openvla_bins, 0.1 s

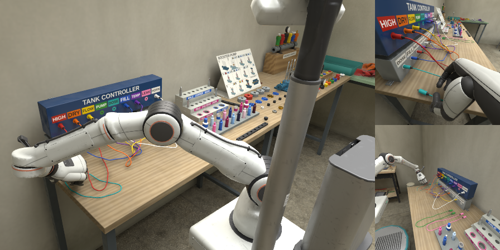R -464 200 1110, -38 56 74, 76 -26 59, 5, tips 24 48 155, 25 86 157, 9 62 105, -14 57 94, -30 55 84. Base. Camera 746, 6 -88 -46

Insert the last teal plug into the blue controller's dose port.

123 128 134 128 129 129 9 128 128 128 128 128 128 128 128 128 128 128 128 128 128 128 128 128 128
